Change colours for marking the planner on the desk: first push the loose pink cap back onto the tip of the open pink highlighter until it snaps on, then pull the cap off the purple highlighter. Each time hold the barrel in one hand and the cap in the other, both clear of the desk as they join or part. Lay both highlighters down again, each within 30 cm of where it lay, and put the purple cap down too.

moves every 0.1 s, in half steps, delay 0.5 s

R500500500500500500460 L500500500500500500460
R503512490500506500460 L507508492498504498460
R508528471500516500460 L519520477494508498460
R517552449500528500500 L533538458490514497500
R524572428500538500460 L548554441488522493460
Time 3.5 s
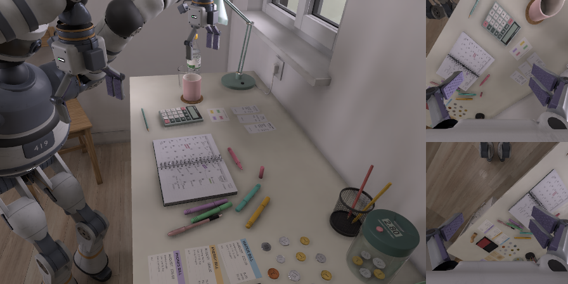C536 R440585388500600500552500585120e391550348 L495588485500600500553500585120e449551440

R527586414500546500460 L560564426485526491460e513526481
R526590408500550500460 L563568420483528489460e517530483
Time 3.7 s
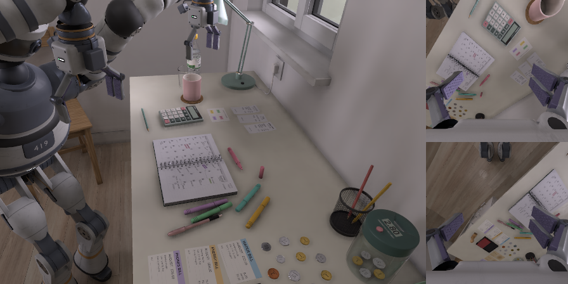C536 R440586388500600500553500585120e391550348 L495588485500600500553500585120e449551440

R528592408500552500460 L565570420481530489460e519530487
R528592408500552500460 L565572420481530487460e520526493
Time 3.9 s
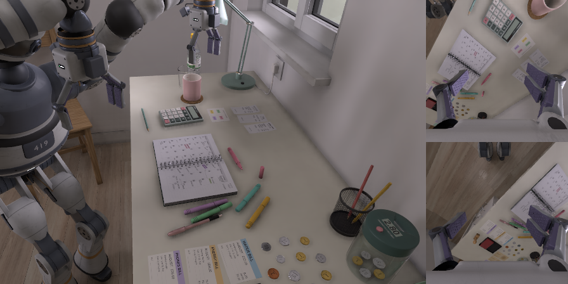C536 R441589385500600500558500581102e391551346 L497591482501600497556502583095e449552439

R527588412500550500471 L565572420481530487476e522530495
R525584416498546498500 L567572418481528485500e528536498
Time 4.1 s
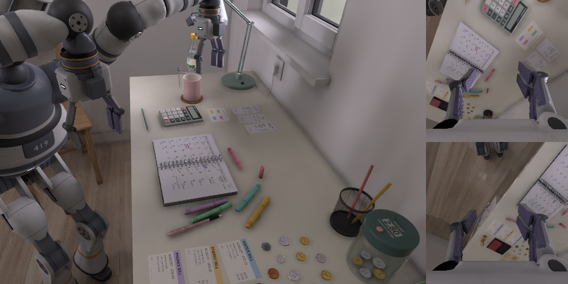C536 R444597377500600500569500572080e390554341 L502597476503600493562504578080e450553438

R522568431498538498500 L567570418481528485500e528538502
R517550449498528498500 L565570420481528485500e530540506
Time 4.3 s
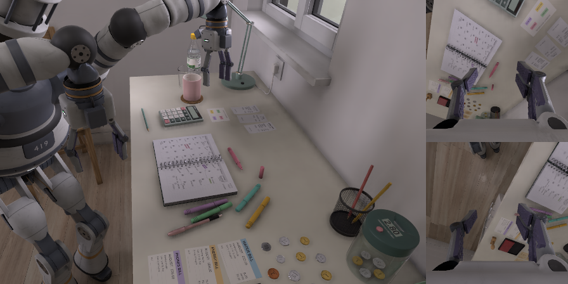C536 R448609366500600500584500555061e389560333 L510605466505599485572507569056e453558436

R510528469500516500500 L565572420483528483500e533544508
R505510488 L567572420483528483500e535550514
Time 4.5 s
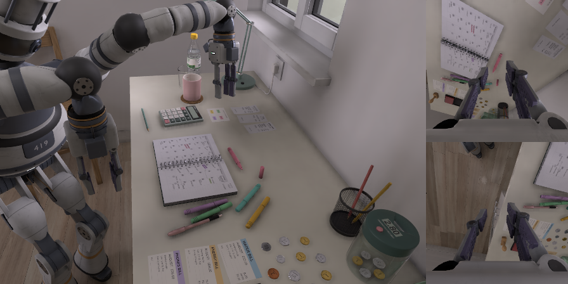C536 R450616359499600500590500543040e389562331 L515611460506598480577508563033e454559436

L563570424483526483500e535554518
R500500500498500498500 L558562428483524483500e537556522
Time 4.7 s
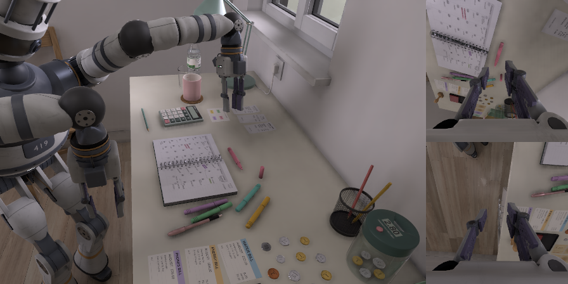C536 R452624351499600500596500529038e389566328 L522618452508596473583508555032e457563436

R500500500 L547550443485520485500
L535536458489514489500
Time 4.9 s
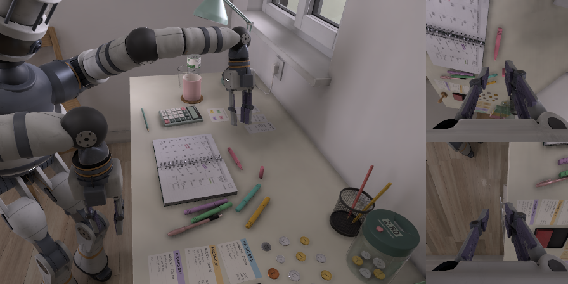C536 R454629346500600500598500519032e389569326 L530627442509593465590507543032e462569437

L523520477494508492500
L509508489
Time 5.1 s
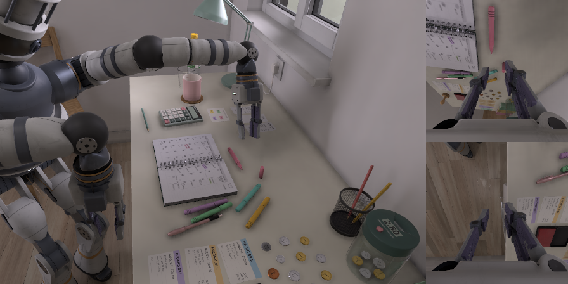C536 R454629346499600501598500519032e389570326 L536634434510591460594505534032e466575439

hold
hold
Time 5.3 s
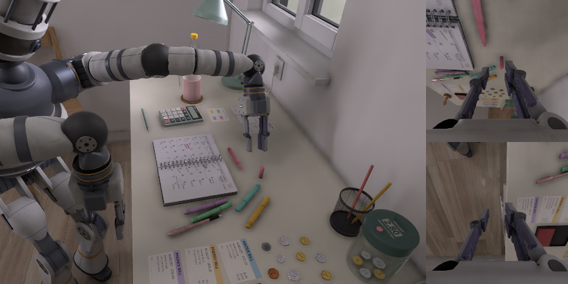C536 R454629345500600500598500519032e389570326 L541639428510588454596503527032e469581441

L502502500
L502514498
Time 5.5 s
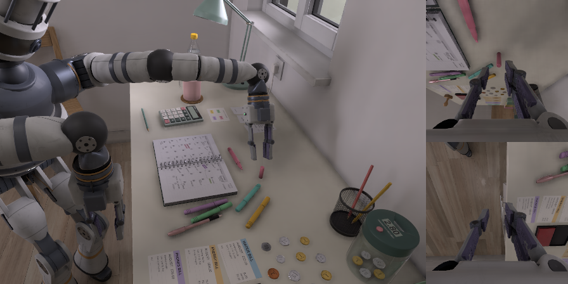C536 R454629346500600500598500519032e389569326 L543641426511587452597501524032e470582443

L504528496
L504540492
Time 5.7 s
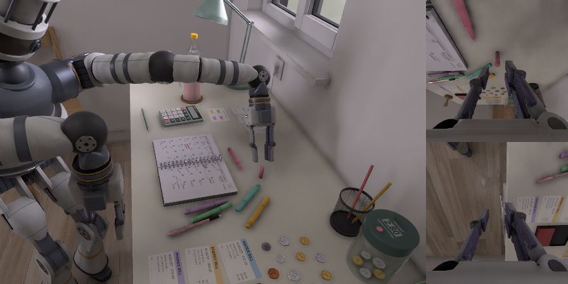C536 R454629346500600500598500519032e389569326 L544642425511587452597500523032e471584443

L503544490
L502538492
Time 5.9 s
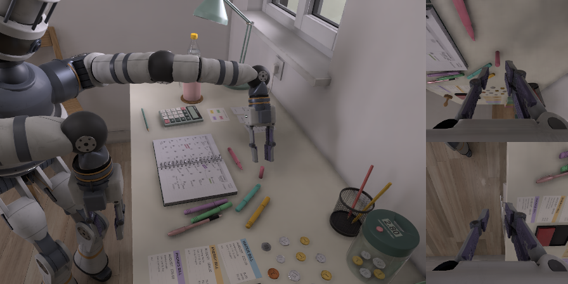C536 R454629346500600500598500519032e389569326 L544642425512587452597500524032e471584443

L502528494
L502516496
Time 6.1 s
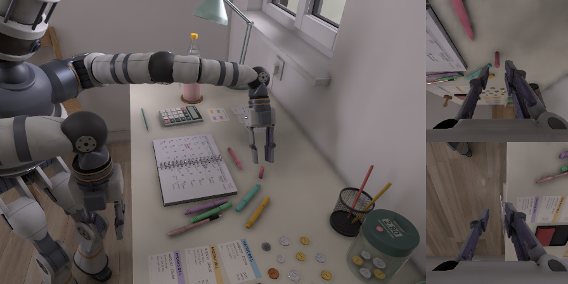C536 R454629346500600500598500519032e389569326 L544643425512587452597500524032e471584443

hold
hold
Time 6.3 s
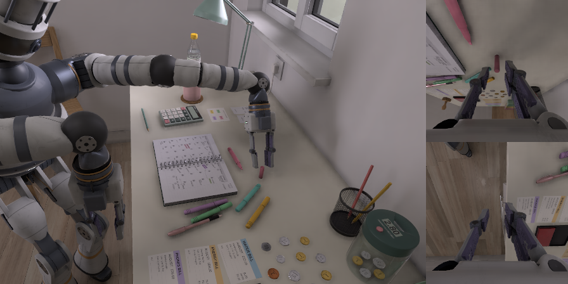C536 R454629346500600500598500519032e389569326 L544649423511587452597500523032e472588443

L500500500500500500468
hold
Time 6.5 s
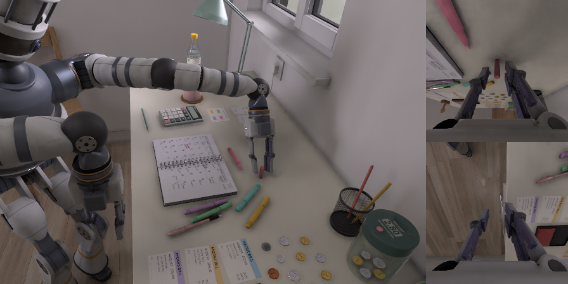C536 R454629346500600500598500519032e389569326 L544652423512587452597500523032e472589443

hold
hold
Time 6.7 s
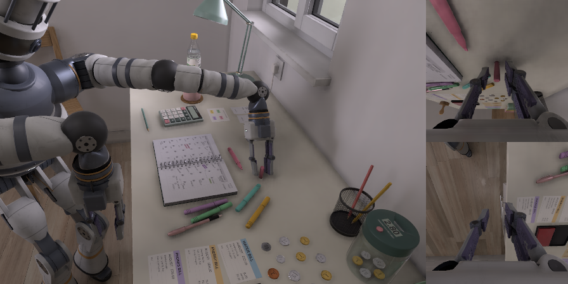C536 R454629346500600500598500519032e389569326 L545653422512587452597500523032e472590443

hold
hold
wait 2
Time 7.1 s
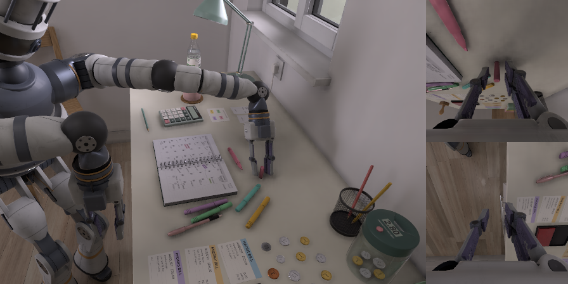C536 R454629346500600500598500519032e389569326 L545653422512587452597500523032e472590443

L500476500
L498450498500502500500
